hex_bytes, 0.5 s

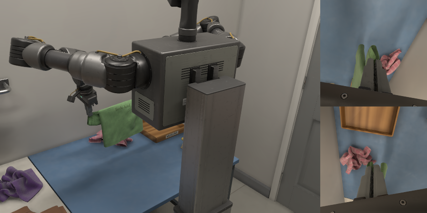R -10 651 1594, -24 97 3, 84 23 -48, 3. L -308 651 1326, 3 97 23, -67 -15 73, 3. Base. Camera 1755, 2 41 91, 100 -4 0

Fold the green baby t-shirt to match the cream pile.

71B7E3B867EA7D17FDFA19FE7F3B027DA814805FC9800800800
